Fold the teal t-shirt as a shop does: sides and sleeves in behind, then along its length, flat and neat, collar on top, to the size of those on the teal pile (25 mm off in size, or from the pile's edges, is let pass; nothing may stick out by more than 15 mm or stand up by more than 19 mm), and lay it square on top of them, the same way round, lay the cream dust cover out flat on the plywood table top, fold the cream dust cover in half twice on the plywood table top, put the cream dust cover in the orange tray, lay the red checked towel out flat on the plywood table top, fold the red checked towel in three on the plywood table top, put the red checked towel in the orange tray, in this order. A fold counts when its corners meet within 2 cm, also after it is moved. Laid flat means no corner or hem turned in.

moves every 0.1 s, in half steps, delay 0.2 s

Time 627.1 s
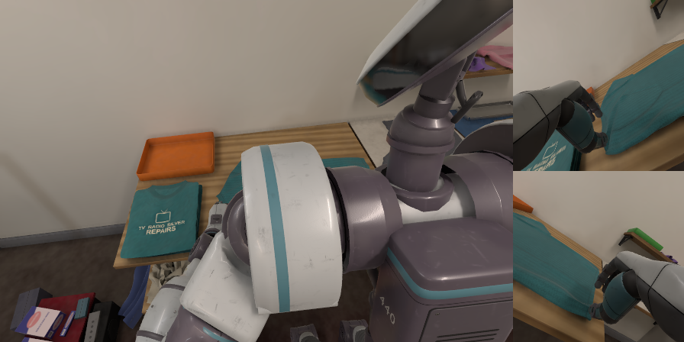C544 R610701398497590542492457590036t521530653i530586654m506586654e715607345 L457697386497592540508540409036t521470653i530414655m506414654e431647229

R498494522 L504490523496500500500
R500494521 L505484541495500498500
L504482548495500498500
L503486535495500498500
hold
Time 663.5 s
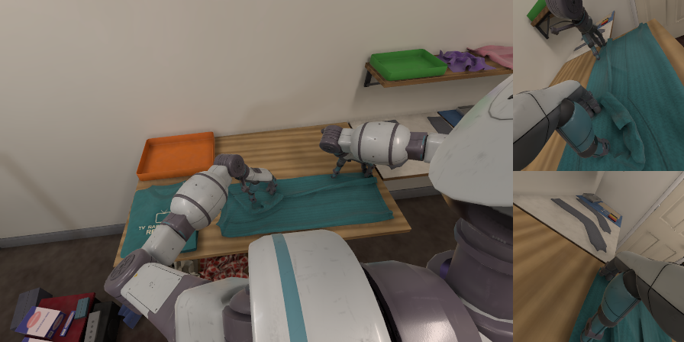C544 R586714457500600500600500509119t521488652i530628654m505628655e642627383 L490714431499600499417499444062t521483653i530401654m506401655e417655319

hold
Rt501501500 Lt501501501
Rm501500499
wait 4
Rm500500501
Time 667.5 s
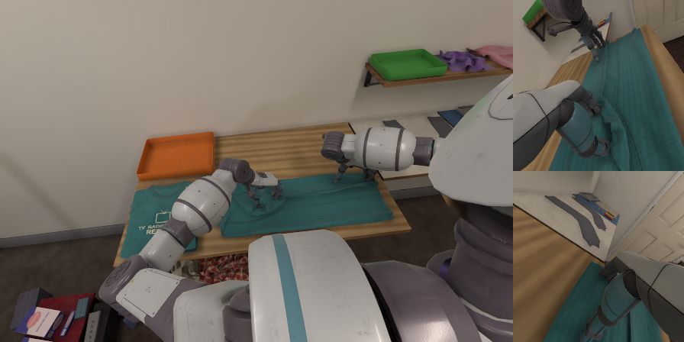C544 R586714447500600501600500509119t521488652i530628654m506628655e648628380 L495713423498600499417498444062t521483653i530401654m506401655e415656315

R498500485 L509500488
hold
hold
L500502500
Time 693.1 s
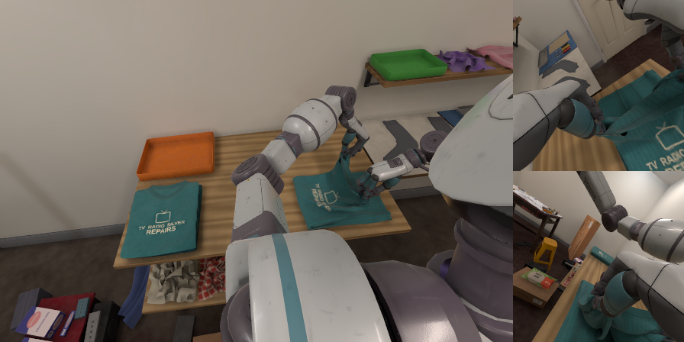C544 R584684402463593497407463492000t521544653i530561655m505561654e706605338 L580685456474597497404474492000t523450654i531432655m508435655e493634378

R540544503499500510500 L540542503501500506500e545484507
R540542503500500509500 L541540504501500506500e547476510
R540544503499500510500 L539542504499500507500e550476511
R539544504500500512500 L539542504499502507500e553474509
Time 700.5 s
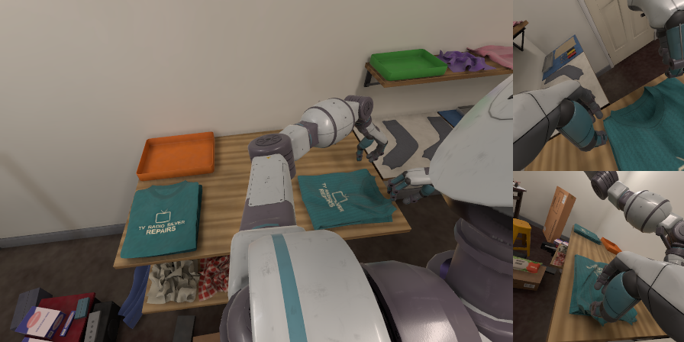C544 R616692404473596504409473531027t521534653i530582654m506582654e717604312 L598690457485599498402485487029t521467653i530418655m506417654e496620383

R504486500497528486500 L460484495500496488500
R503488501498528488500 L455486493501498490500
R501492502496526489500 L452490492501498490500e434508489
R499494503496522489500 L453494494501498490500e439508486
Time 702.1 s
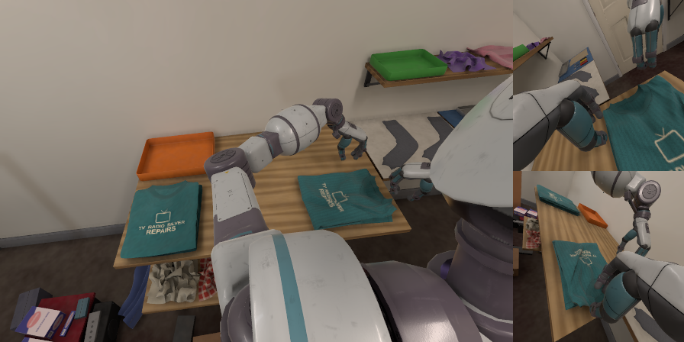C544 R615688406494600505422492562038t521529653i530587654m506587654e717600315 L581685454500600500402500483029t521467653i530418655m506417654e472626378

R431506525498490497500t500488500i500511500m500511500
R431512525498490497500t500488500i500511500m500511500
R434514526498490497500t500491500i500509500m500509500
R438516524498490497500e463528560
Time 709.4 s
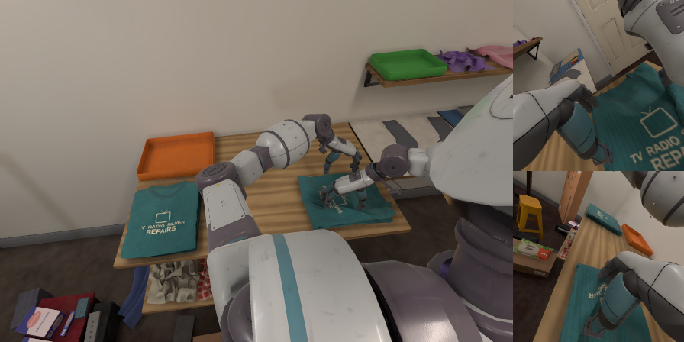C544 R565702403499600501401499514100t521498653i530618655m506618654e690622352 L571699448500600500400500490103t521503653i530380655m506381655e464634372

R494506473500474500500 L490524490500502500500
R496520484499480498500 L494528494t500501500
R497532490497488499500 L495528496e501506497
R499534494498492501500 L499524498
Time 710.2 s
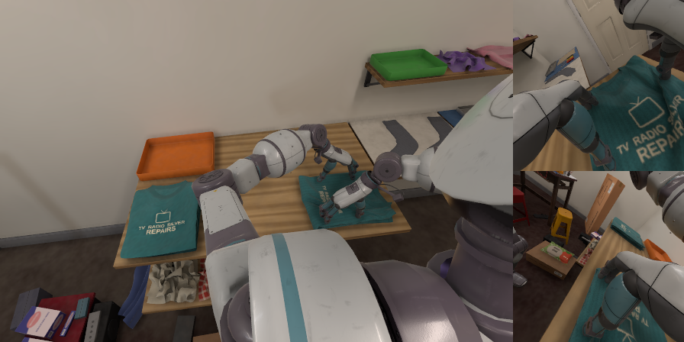C544 R563709397500600500400500491100t521498653i530618655m506618654e687625354 L569707445500600500400500492118t521511653i530373654m506373655e462638369

hold
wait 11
R500502500
hold
R500504500
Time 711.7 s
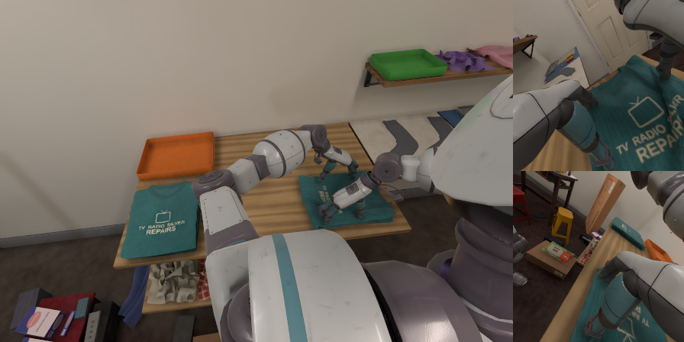C544 R563709397500600500400500491100t521498653i530618655m506618654e687625353 L569707445500600500400500492118t521511653i530373654m506373655e462638369

R500504500
R500504500
R500504500
R500504500
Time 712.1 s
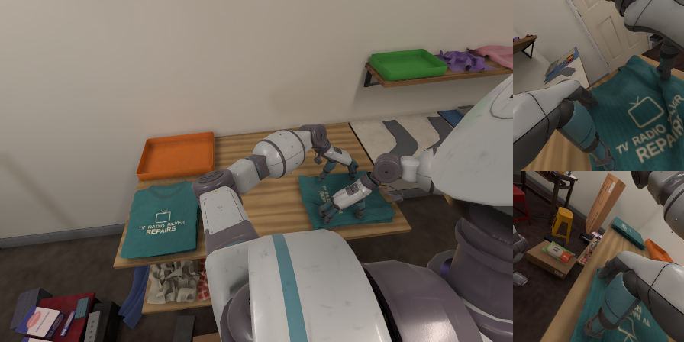C544 R563710397500600500400500491100t521498653i530618655m506618654e687625353 L569707445500600500400500492118t521511653i530373654m506373655e462638369

R500504500
R500504500
R500504500
R500504500
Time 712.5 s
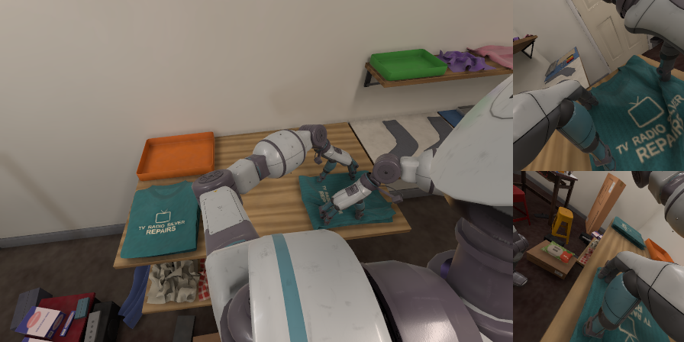C544 R563710397500600500400500491100t521498653i530618655m506618654e687626353 L569707445500600500400500492118t521511653i530373654m506373655e462638369

R500504500
R500504500
R500504500
R500504500
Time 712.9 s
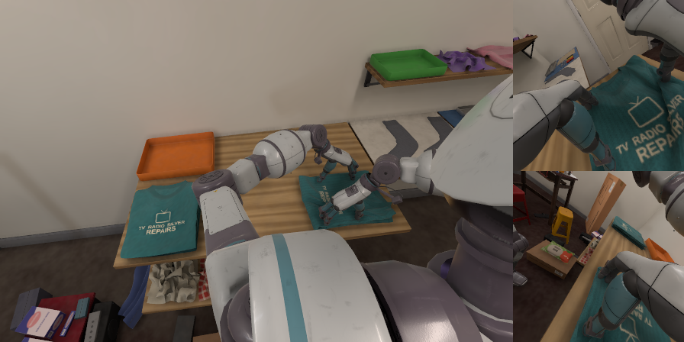C544 R563711397500600500400500491100t521498653i530618655m506618654e687626353 L569707445500600500400500492118t521511653i530373654m506373655e462638369

R500504500
R500504500
hold
R500504500
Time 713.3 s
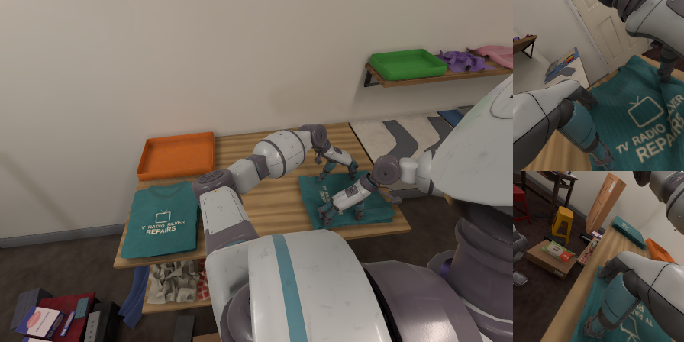C544 R563712397500600500400500491100t521498653i530618655m506618654e687627353 L569707445500600500400500492118t521511653i530373654m506373655e462638369

R500504500
R500504500
R500504500
hold
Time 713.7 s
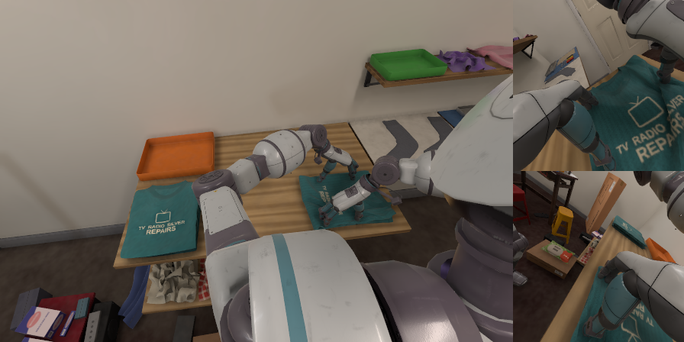C544 R563712397500600500400500491100t521498653i530618655m506618654e686627353 L569707445500600500400500492118t521511653i530373654m506373655e462638369

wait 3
L501504502
R500502500 L501508502
R500504500 L500510500
L500510500
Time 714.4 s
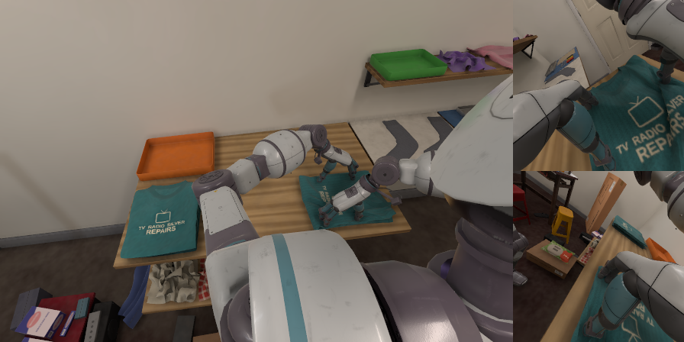C544 R563713397500600500400500491100t521498653i530618655m506618654e686627353 L569708445500600500400500492118t521511653i530373654m506373655e463638369

Rt501501500 L500510500
L500510500
L500510500
L501508502
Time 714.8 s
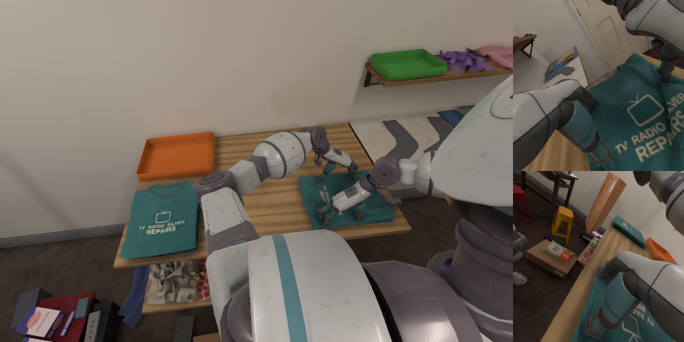C544 R563713397500600500400500491100t521498653i530618655m506618654e686627353 L569710445500600500400500492118t521511653i530373654m506373655e463639369

R500504500 L501506502
L500504504
R500502500 L501504506
L502502508
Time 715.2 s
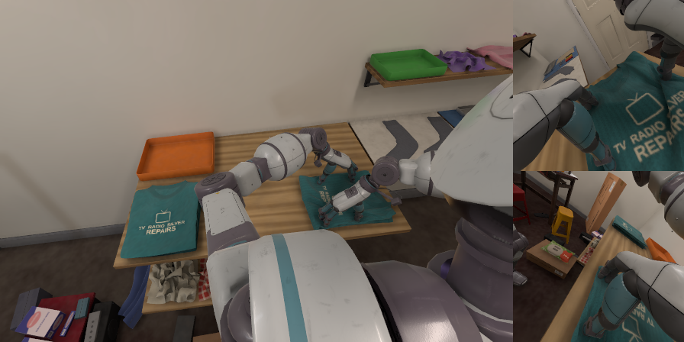C544 R563713397500600500400500491099t522498653i530618655m506618654e686627353 L569711445500600500400500492118t521511653i530373654m506373655e464640369

L503500510
R500504500t500500501 L503500510
L503500510
L503500510
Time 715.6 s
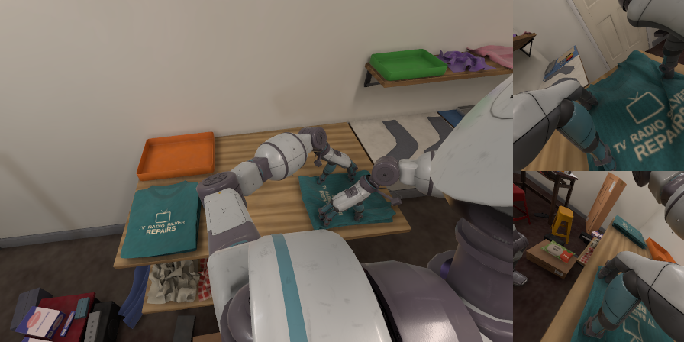C544 R563713397500600500400500491099t522498653i530618655m506618654e686627353 L569712447500600500400500492118t521511653i530373654m506373655e466640369

Rm500501501 L503500510
Rt500502500i500497500m500499500 L503500510
Rt500507501i500493501m500496500 L501500511
Rt500514501i500489501m500494500 L501500511
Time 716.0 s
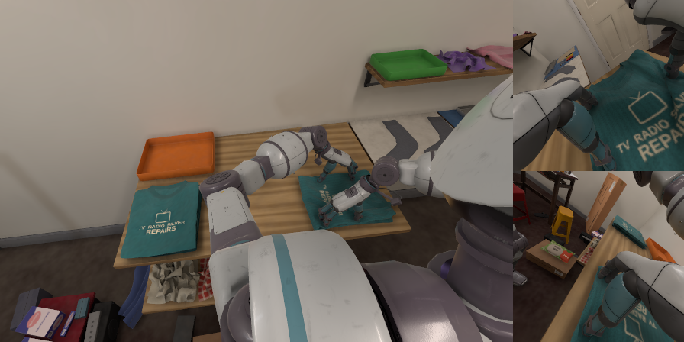C544 R563713397500600501400500491100t521498654i530618655m506618655e686627353 L570712449500600500400500492118t521511653i530373654m506373655e468640370

L503500510
Rt500507500i500496500 L505502509
Rt500501500m500497500
Rt500498499
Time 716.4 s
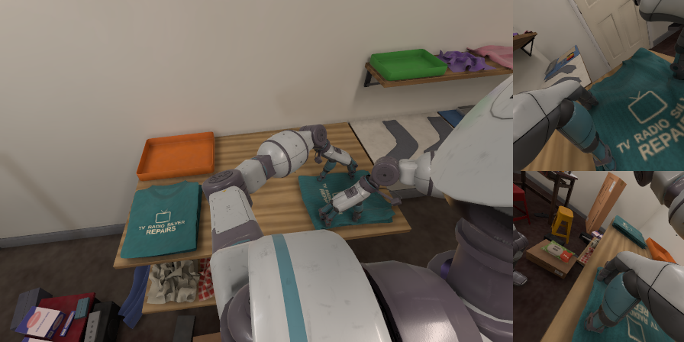C544 R563713397500600501400500491081t521509655i530608655m506613655e686627353 L571712451500600500400500492118t521511653i530373654m506373655e470639371

Rt500497499i500501500 L498500501
Rt500497499m500499500 Lm500499499
Rm500498500
hold
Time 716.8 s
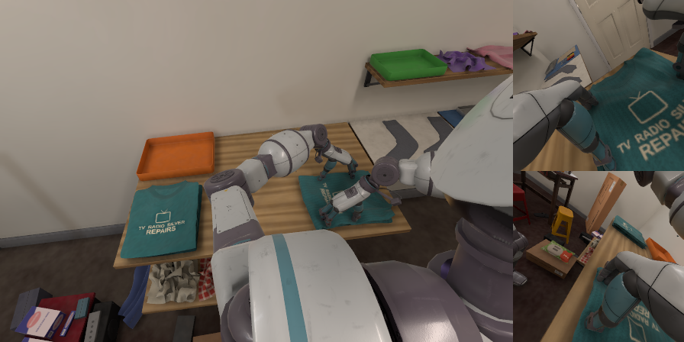C544 R563713397500600501400500491083t521507654i530609655m506612655e686627353 L571712451500600500400500492118t521511653i530373654m506373655e470639371

Rt500499500
Rm500499500
R502504499t500498500
Lm500500501
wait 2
Lm499500500
hold
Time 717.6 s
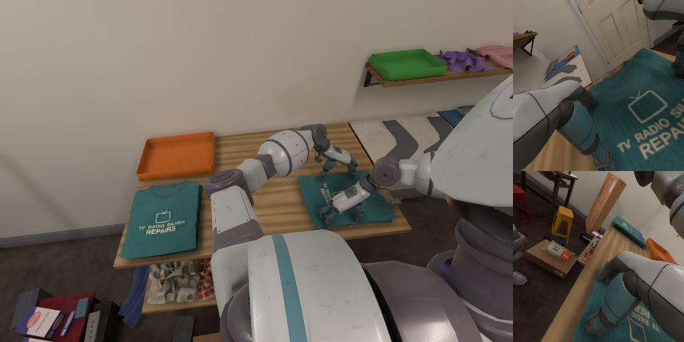C544 R563713397499600501400499491085t521504654i530609655m506611654e686627353 L571712451500600500400500492118t521511653i530373654m506373655e470639371

hold
hold
hold
Lm500499500
hold
hold
hold
Lm501500500
hold
hold
hold
hold
hold
Lm499500500
hold
Lm499500499
hold
hold
hold
hold
Lm500499501
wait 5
R501492502t501502500i500499500m500498500 L500490500t500496501i500502500m500502500
R501478502t501514500i500491500m500494500 L500478500t500493501i500506500m500505500
R503462501499502498500t502529499i500482499m500490499 L501464502t500490501i500509500m500508500
R502452499499504498500t502539495i500475497m500486498 L501458502t500489500i500510500m500510500e490474510
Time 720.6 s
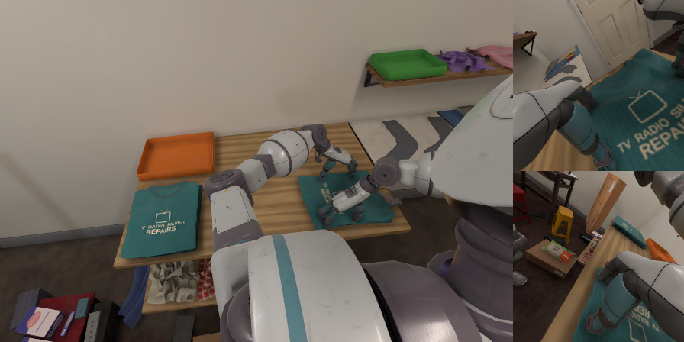C544 R563712397500600500400500491084t521505654i530609655m506610654e687627353 L571710451500600500400500492115t521509653i530375655m506373655e469638371

R507448501500510500500t502535492i500475495m500482497 L501454502501498502500t500491500i500510500m500511500e488472511
R513450502500518500500t499489500i500504500m500495501 L502454503500496500500t500492499i500510500m500511500e487476510
R524456502500522500500i500513502 L503460501498496501500t500491500i500510500m500511500
R519472501498516501500 L501474502t500490500i500510500m500511500
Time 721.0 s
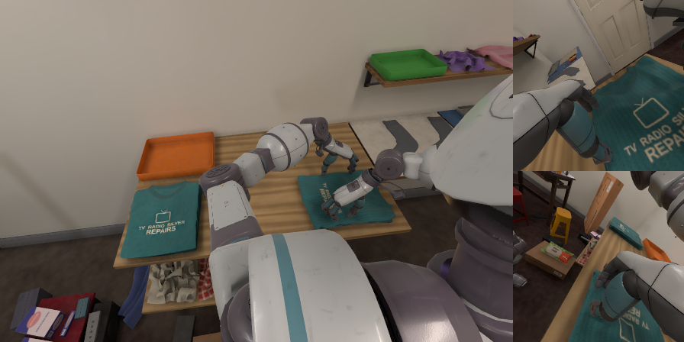C544 R564703397500600500400500496020t524546649i530580652m506592652e690622352 L571702452500600501400500491089t521496654i530388655m506386655e467634373

Rt499491501 L501488502t500490500i500511500m500511500
Lt500491500i500505500m500505500
Lt500498500i500505500m500505500
Lt500498500i500502500m500504500
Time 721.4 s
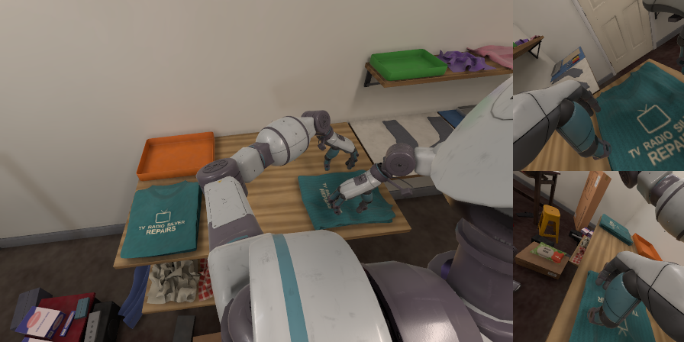C544 R568698397500600500400500505055t521520653i530596654m506596654e693620349 L571697452499600500401499489064t521485654i530401655m506399655e466632374

Lt500500499m500501500
Lt500501500m500501500
R507500501 L505500502t500498500m500501500
R515500503500498500500 L513500502t501489499i500508499m500505499
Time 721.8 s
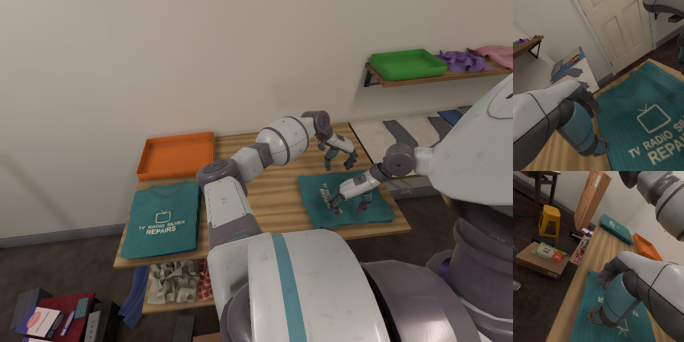C544 R567698397500600500400500505056t521519653i530596654m506596654e693620350 L571697452499600500401499489059t521482653i530403655m506402655e466632374

R530498504500496500500 L523500503t500499500i500501500m500501500
R542498506500496500500 L531500503t500501500i500499500
R554498506500494500500 L540500503
R563498506500494500500 L546500504501502502500i500498500
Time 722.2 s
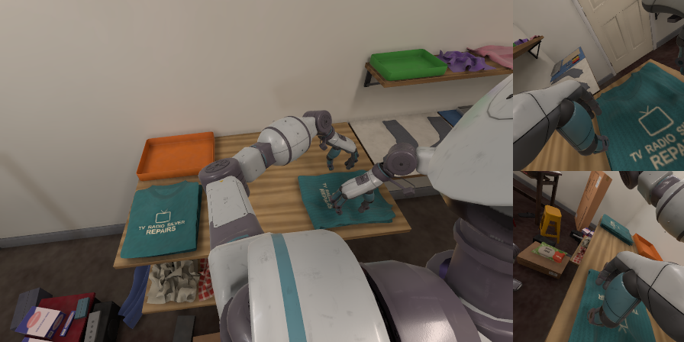C544 R571698398500600500400500503056t521519653i530596654m506596654e696619347 L574697452499600500401499489051t522478653i530407654m506405654e470632375

R566498507500492500500 L549500505
R567498508500492500500 L551500506
R567498508499492498500 L551500506
R567498508499494498500e522478474 L549500505500502500500e545490511
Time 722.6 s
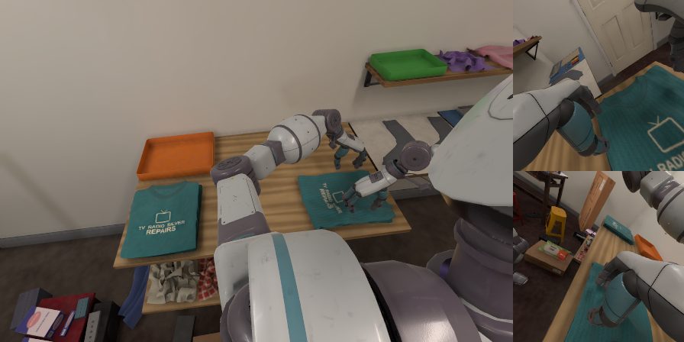C544 R584697399499600500400499499056t521519653i530596654m506596654e702615340 L583697453499600500400499490056t522480653i530404655m506404655e479632377

R561498507499494498500e520478478 L544498505
R554498506500494500500 L540498505
R544500505500494500500 L531502503
R531500503 L524502502
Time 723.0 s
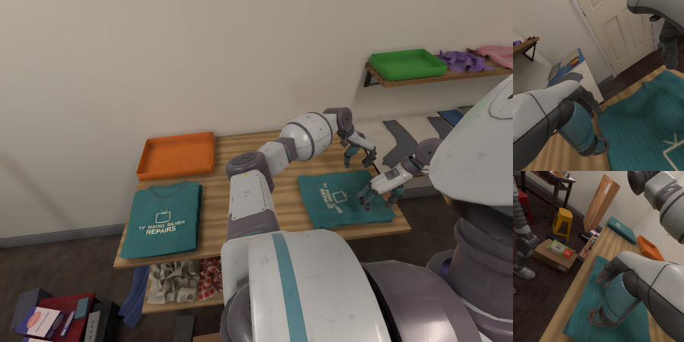C544 R597696401500600500400500494056t521519653i530596654m506596654e706611335 L593697454499600500400499491056t521480653i530404655m506404655e488630379

R518498504499498498500 L513500502
hold
hold
hold
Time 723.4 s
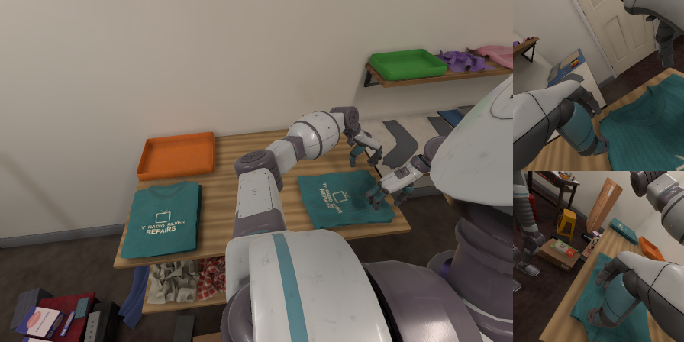C544 R603696401500600500400500491056t521519653i530596654m506596654e707611333 L597697455498600500400498491056t521480653i530404655m506404655e491630379

hold
R500506500t500503500m500499500 L502506499t500499500i500501500m500501500
R500514500m500499500 L502512499
R498524501t500508500i500496500m500498500 L500522500t500491499i500505499m500503499
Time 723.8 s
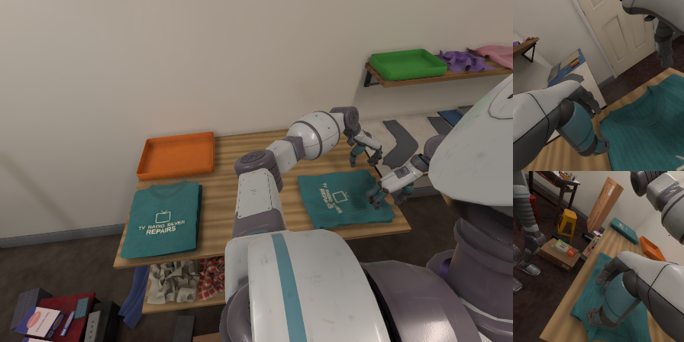C544 R603696402500600500400500491056t521520653i530596654m506596654e707611333 L597697455499600500400499491056t521480653i530404655m506404655e491630379

R497528502t500501500i500499500m500499500 L500528500t500499500i500501500m500502500
R496536500t500502500i500498500m500499500 L499536498t500495500i500503500m500502500
R496540500t500498500m500499500 L499538498t500502500i500500501
R497538499 L499536498501500502500t500501500
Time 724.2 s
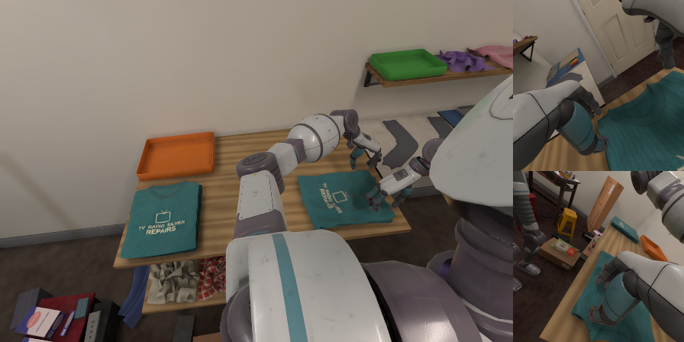C544 R602701402500600500400500492049t521525653i530594654m506594654e706613334 L597702455499600500400499491049t522476653i530407654m506406654e493633378

R498532501 L501532497i500499500
R497526499t500499500 L501524497
R498518501 L499518498
R498508501 L500508500
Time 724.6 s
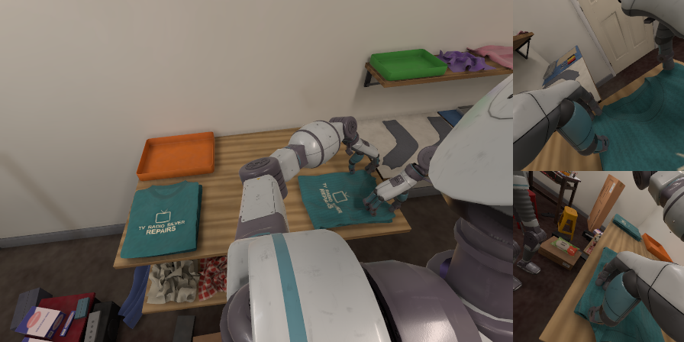C544 R602708402500600500400500492050t521523653i530594654m506593654e704617335 L597709454498600500400498491050t521477653i530407655m506407654e494636377

hold
hold
hold
hold
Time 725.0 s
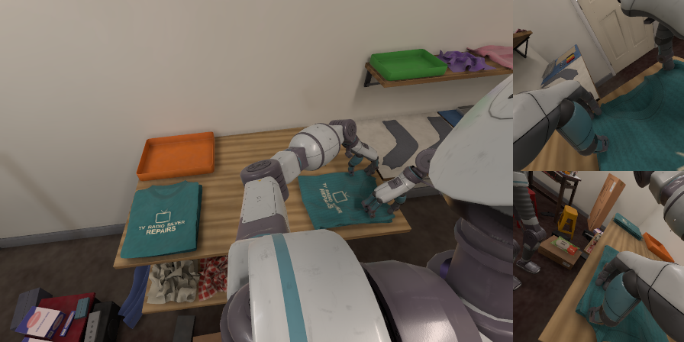C544 R601710402500600500400500492050t521523653i530594654m506593654e704617335 L597711454498600500400498491050t521477653i530407655m506407654e495637376

hold
R500502500 L500502500
R500506500 L500504500
R500508500 L500508500
R500508500 L500510500
R500508500 L500510500
R500508500 L500508500
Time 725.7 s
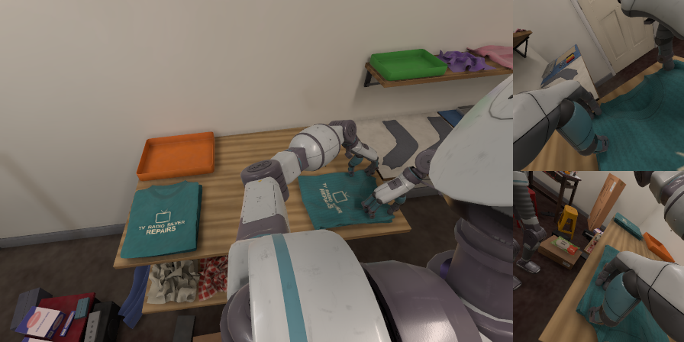C544 R601711402500600500400500492050t521523653i530594654m506593654e704618335 L597712454498600500400498491050t521477653i530407655m506407654e495637376

R500508500 L498508501
R500508500 L498510501
Ri500499500 L498510501
L500508500m500499500
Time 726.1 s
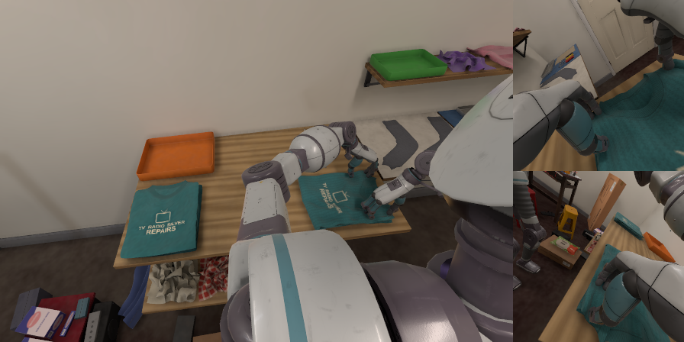C544 R601712402500600500400500492050t521523653i530594654m506593654e703618335 L597713454498600500400498491050t521477653i530407655m506407654e496638376

R502506499
hold
R503506501 L498508501
R503506501 Li500501500
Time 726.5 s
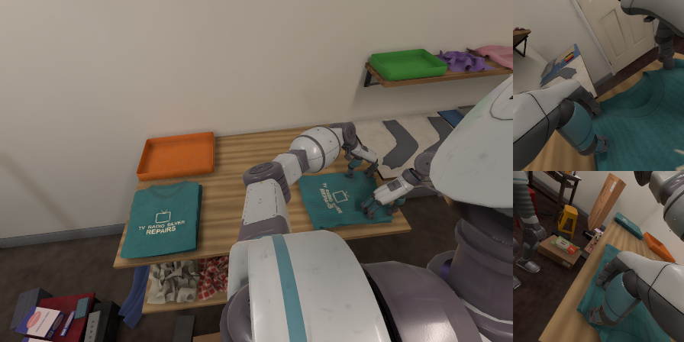C544 R601713402500600500400500492050t521523653i530593654m506593654e703619335 L597714454498600500400498491050t521477653i530407655m506407654e496638376

hold
R501506502m500500501 Lt500501501
hold
Rm500501501
R503506501i500500501
hold
Lm500498501
Lt500501500
Rt500503500i500495499m500497500 Lt500496499i500503500m500502500
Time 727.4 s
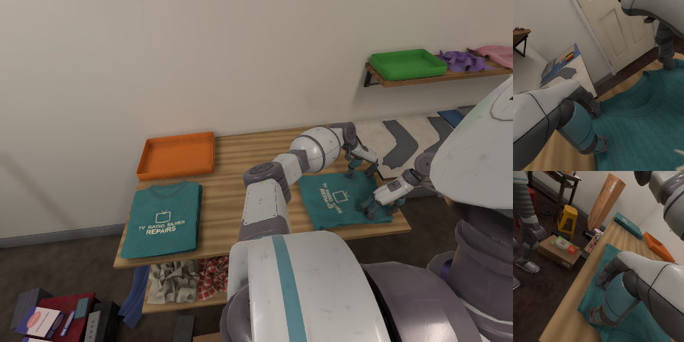C544 R601713402499600500400499492049t521523653i530593655m506593654e703619335 L597714454498600500400498491050t521477654i530407655m506407655e496638376

R503508501t500505500i500492499m500495500 Lt500494500i500505500m500505500
Lm500505500
Rt500504500m500495500 Lt500495500i500505500m500505500
Rt500504500i500495500m500495500 Lt500494499i500505500m500505500
Rt500504500 Lt500494499i500505500m500505500
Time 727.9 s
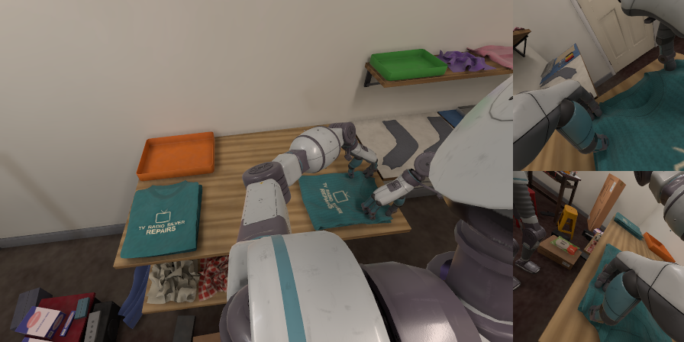C544 R601713402499600500400499492040t521526653i530587654m506588654e703619335 L597714454498600500400498491043t521474654i530411655m506412654e496638376

Rt500505500i500495500m500496500 L501510502t500494500i500505500m500505500
R503508501t500505500i500494500m500496500 Lt500495500i500506500m500505500
Rt500505500i500494500m500496501 L498508501t500499500i500506500m500505500
Rt500506500i500494500m500496501 Li500506500m500505500
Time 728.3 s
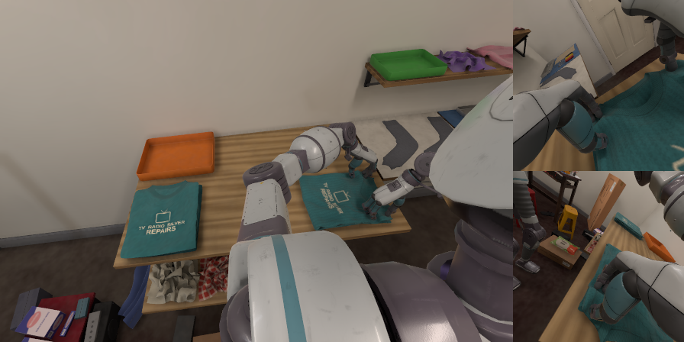C544 R601713402500600500400500492033t521530653i530583655m506584654e703619335 L597714454498600500400498491035t521472654i530416655m506417655e496638376

R504508503i500493499m500495500 L498510501i500507500m500505500
Rt501506500i500492500m500494500 Li500507500m500506500
Rt501506500i500493500m500494500 Li500508499m500506499
Rt500506500i500493500m500495500 Li500509499m500506500
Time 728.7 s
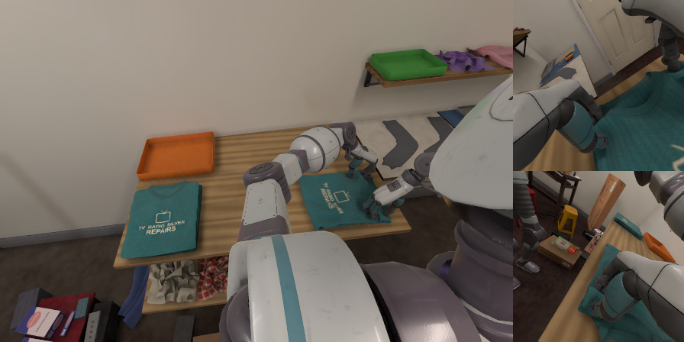C544 R601713402499600500400499491023t521535654i530577655m505580655e703619335 L597714454498600500400498491031t521473654i530422656m506422655e496638376

R504510503t500507500i500491499m500494500 Li500508499m500506500
Rt500507499i500496498m500494499 Li500507500m500505500
Rt500509499m500494500 Li500507499m500507499
R505508502t501509498i500492498m501497499 Li500508499m500507499
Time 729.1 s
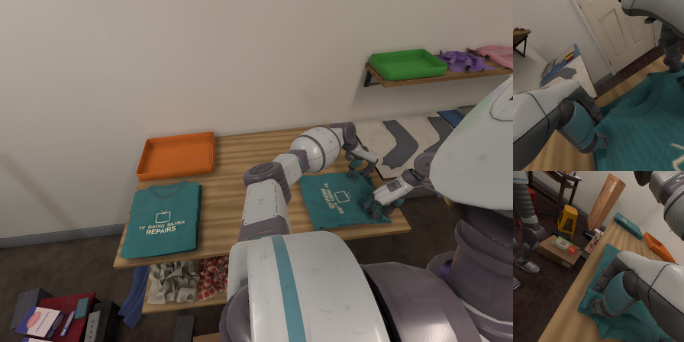C544 R601713402499600500400499491014t521539654i530572656m505574655e703619336 L597714454498600500400498491024t521473654i530429655m506428655e496638376

Rt502523493i499482495m501494497 Li500504499m500506499
Rt504535485i499473490m501489494 L497508502m500506499
Rt505537483i499473488m501487494 Lm500506499
R503508501 L497510502m500506499
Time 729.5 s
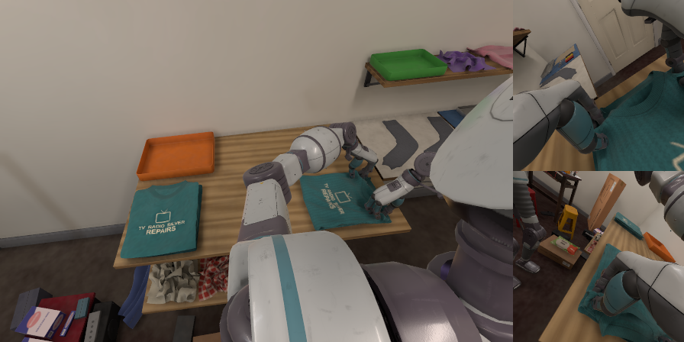C544 R601713402500600500400500491003t521546653i529568655m506572654e703619335 L597714454498600500400498491021t521474654i530433655m506434655e496638376

Lt501481497i500510497m501504498
Rt505536483i499473487 Lt503466491i499520492m501508495
R504510503m500488495 Lt504455485i499527488m501512493
Lm501512494
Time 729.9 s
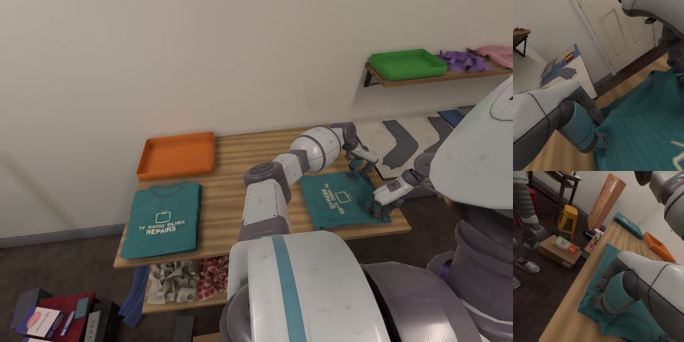C544 R601713402500600500400500491002t521546653i530567655m507570653e703619335 L597714454498600500400498491005t522464653i530439654m506438654e496638376

R503508501 Li499523489
Rt505537483 Lt504464486i499524488m502511495
Lt504463485i499525488m501512494
L498510501
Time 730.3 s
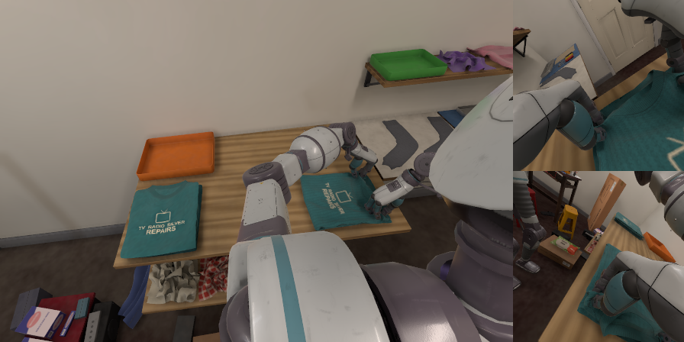C544 R601713402500600500400500491002t521546653i530567655m506570653e703619336 L597714454498600500400498491001t522461653i530440654m508440653e496638376

Lt503462485
R504510503 Lt504461484
Lt504460484m502510495
hold
